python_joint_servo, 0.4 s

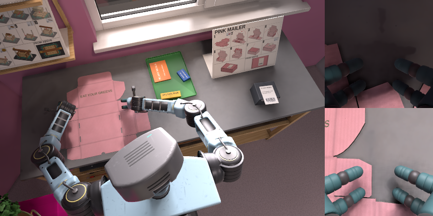R joints 62 4 -96 58 -139 50 -12, 592 34 793, 50 14 -85, -3 -98 -17, 41, tips 19 -29 113, 19 29 113, -19 28 112, -19 -29 113. L joints 59 38 -82 51 -140 58 16, 615 452 794, 32 47 -82, 93 -32 17, 41, tips 19 28 113, 19 -28 113, -19 -27 112, -19 28 113. Torso joints 737. Base. Camera -10 -2 1956, 41 -10 -91, -25 -97 -1
right.servo_j([1.090, 0.067, -1.668, 1.015, -2.430, 0.871, -0.202])
right.gripper.move(0.041)
right.move_thumb(0.019, -0.029, 0.113)
right.move_index(0.019, 0.029, 0.113)
right.move_middle(-0.019, 0.028, 0.112)
right.move_ring(-0.019, -0.029, 0.113)
left.servo_j([1.027, 0.672, -1.438, 0.891, -2.449, 1.020, 0.278])
left.gripper.move(0.041)
left.move_thumb(0.019, 0.028, 0.113)
left.move_index(0.019, -0.028, 0.113)
left.move_middle(-0.019, -0.027, 0.112)
left.move_ring(-0.019, 0.028, 0.113)
torso.move(0.737)
base.move(0.000, 0.000, 0.000)

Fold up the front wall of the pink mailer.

right.servo_j([1.086, 0.268, -1.690, 1.300, -2.506, 0.916, -0.105])
right.move_middle(-0.019, 0.030, 0.114)
left.servo_j([0.996, 0.750, -1.459, 1.177, -2.524, 1.158, 0.463])
left.move_index(0.019, -0.029, 0.113)
left.move_middle(-0.019, -0.030, 0.114)
left.move_ring(-0.019, 0.029, 0.113)
